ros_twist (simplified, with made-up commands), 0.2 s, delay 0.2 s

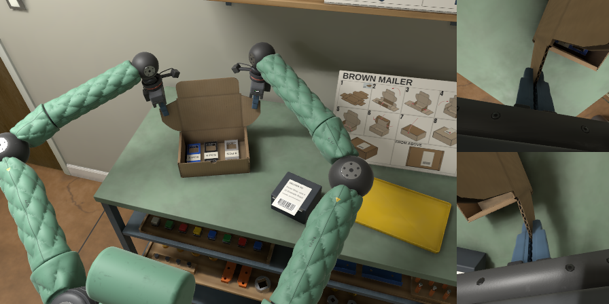R 913 -10 1119, -4 13 -99, 98 18 -1, 2. L 798 297 1118, 6 -13 -99, -86 -52 2, 2. Base. Camera -196 -347 2100, 64 26 -73, 31 -95 -7

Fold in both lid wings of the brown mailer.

right_twist: {linear: {x: -0.035, y: 0.004, z: 0.000}, angular: {x: -0.01, y: -0.01, z: -0.66}}
right_gripper: {position: 0.000}
left_twist: {linear: {x: -0.025, y: -0.025, z: -0.001}, angular: {x: 0.01, y: 0.00, z: 0.69}}
left_gripper: {position: 0.000}
cmd_vel: {linear: {x: 0.000, y: 0.000}, angular: {z: 0.00}}
